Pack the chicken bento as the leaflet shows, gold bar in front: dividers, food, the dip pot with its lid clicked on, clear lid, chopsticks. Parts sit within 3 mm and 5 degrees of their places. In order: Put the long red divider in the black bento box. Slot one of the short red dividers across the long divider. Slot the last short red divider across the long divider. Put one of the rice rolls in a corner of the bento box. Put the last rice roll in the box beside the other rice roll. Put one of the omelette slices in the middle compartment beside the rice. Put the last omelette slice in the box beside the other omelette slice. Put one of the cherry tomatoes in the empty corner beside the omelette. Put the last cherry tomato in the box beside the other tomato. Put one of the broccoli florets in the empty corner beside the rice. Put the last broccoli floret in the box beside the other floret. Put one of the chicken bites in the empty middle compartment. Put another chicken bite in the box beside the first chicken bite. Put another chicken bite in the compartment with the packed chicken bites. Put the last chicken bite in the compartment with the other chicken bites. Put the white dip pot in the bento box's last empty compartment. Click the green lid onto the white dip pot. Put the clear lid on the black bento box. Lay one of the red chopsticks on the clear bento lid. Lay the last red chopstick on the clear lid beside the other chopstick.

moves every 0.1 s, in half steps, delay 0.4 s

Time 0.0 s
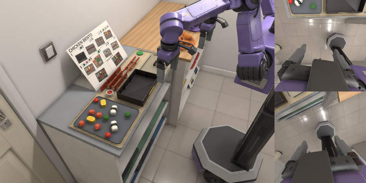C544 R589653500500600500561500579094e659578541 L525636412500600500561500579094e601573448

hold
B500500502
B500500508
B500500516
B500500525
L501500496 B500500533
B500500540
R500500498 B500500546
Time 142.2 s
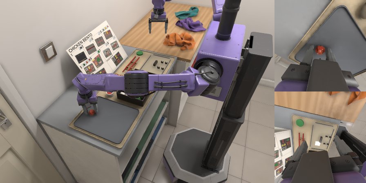C544 R527663560500600500600500493094e609587565 L427710427500600500599500511044e493623387

hold
hold
hold
L500500500500500500496
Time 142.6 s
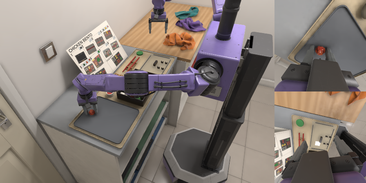C544 R528663560500600500600500493094e609587565 L427710427500600500599500511029e493623387

L500494500
L502474500
L504446501500502500500
L518416509500508500500
L536400519500514500500e524450471
L567412537500518498500e527450466
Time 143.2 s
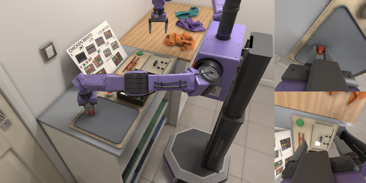C544 R527664560500600500600500493094e609587565 L427710427500600500599500511028e493623387

L594436552500522498500e527456468
L614464564499524498500e525462473
L625484570499524498500
L628494573499524496500
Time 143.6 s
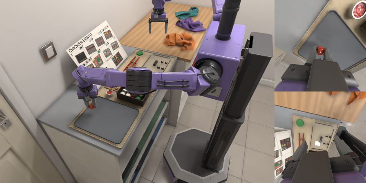C544 R527664560500600500600500493094e609587565 L430697429500600500600500507028e495618384

L630500574501524496500
L630502574501526496500
L630504572501526496500e504478517
L630502572499524496500e501478527
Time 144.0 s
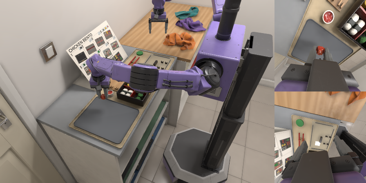C544 R528664560500600500600500493094e609587565 L448691439500600500600500494028e500611379

L630504574499524496500e499478535
L630504574500524498500e499476547
L628504573500524498500e499476555
L627508571500524498500e499478564
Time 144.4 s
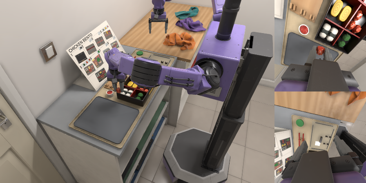C544 R528663560500600500600500493094e609587565 L468691451501600500598499480028e502606380

L621514567501522496500e497482569
L601518556501520496500e498488565
L580518545500516498500e497494555
L551514527500510498500
